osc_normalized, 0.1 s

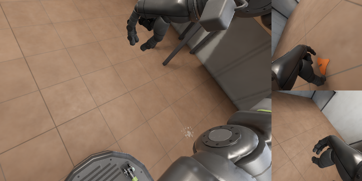R 450 -268 773, -1 0 -100, 94 35 -1, 13, tips 15 33 124, 24 61 125, 7 60 125, -10 40 66, -22 39 60. L 290 291 27, 0 12 -99, -100 -10 -1, 53, tips 17 -1 122, 14 -95 123, 6 -44 74, -10 -40 66, -21 -39 60. Base. Head -40 41. Camera 302 -55 996, 17 -48 -86, -55 -77 32

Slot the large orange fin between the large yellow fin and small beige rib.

[0.000, 0.000, 0.000, 0.000, 0.000, 0.000, 0.73, 0.000, 0.000, 0.000, 0.000, 0.000, 0.000, 0.000, 0.000, 0.000, 0.000, 0.000, 0.000, 0.000, 0.000, 0.000, 0.000, 0.000, 0.000, 0.000, 0.000, 0.000, -0.45, 0.006, 0.006, 0.001, 0.001, -0.010, 0.000, 0.000, 0.000, 0.000, 0.000, 0.000, 0.000, 0.000, 0.000, 0.000, 0.000, 0.000, 0.000, 0.000, 0.000]
